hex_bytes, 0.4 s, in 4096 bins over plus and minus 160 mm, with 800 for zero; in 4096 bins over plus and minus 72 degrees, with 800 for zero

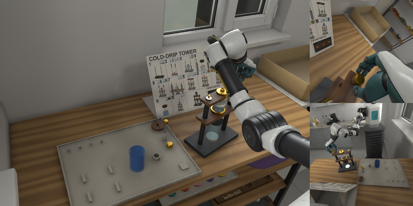R 337 549 898, 0 100 0, 74 0 67, 30, tips 15 24 124, 24 68 125, 6 69 125, -10 42 57, -22 41 51. Base. Camera 825, 2 60 80, 100 -4 0

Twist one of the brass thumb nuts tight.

7FC7FA8128027FE294A4A8008008007F38048008008008008017EF8397FF7F0836800800800
